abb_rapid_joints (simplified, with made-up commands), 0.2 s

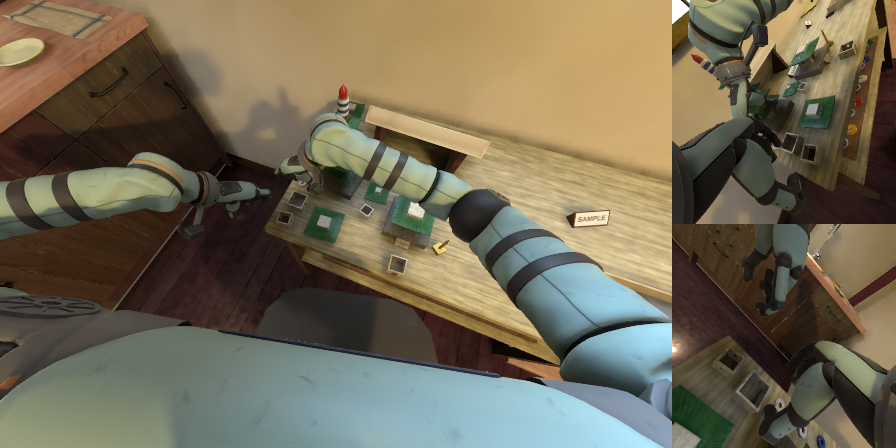R joints 65 8 -56 80 76 -75 18, 436 165 97, -2 -1 -100, 24 97 -1, 37, tips 13 6 94, 13 73 95, 5 37 62. L joints 18 88 -32 140 73 -48 30, 341 242 123, 0 0 -100, -70 72 0, 28, tips 13 -12 90, 13 -67 91, 5 -37 63. Torso joints 239. Base. Head 8 58. Camera 125 12 582, 41 7 -91, 14 -99 -2
T_ROB_R: MoveAbsJ [65.0,7.5,-56.3,80.2,76.2,-75.5,18.1], v10, fine, tool0;
T_ROB_R: g_MoveTo 36.6;
T_ROB_R: Set_thumb [12.7,5.6,94.2];
T_ROB_R: Set_index [12.7,72.8,94.6];
T_ROB_R: Set_middle [5.3,36.8,61.9];
T_ROB_L: MoveAbsJ [17.6,88.3,-31.9,139.7,73.3,-48.0,30.2], v10, fine, tool0;
T_ROB_L: g_MoveTo 27.5;
T_ROB_L: Set_thumb [12.9,-11.6,90.3];
T_ROB_L: Set_index [13.1,-66.7,91.4];
T_ROB_L: Set_middle [5.3,-36.6,62.8];
Set_torso [239.5];
Set_base [0.0,0.0,0.0];
Set_head [8.1,57.9];

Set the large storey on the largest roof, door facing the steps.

T_ROB_R: MoveAbsJ [62.7,4.1,-57.8,74.0,71.4,-69.2,12.9], v200, fine, tool0;
T_ROB_R: g_MoveTo 37.2;
T_ROB_R: Set_thumb [12.9,5.3,93.7];
T_ROB_R: Set_index [12.7,73.0,94.6];
T_ROB_R: Set_middle [5.3,36.9,61.9];
T_ROB_L: MoveAbsJ [17.7,88.2,-31.9,139.8,73.3,-48.1,30.3], v10, fine, tool0;
T_ROB_L: Set_thumb [12.7,-11.7,91.0];
T_ROB_L: Set_index [13.2,-66.8,91.3];
T_ROB_L: Set_middle [5.3,-35.9,62.2];
Set_base [0.0,0.2,0.0];
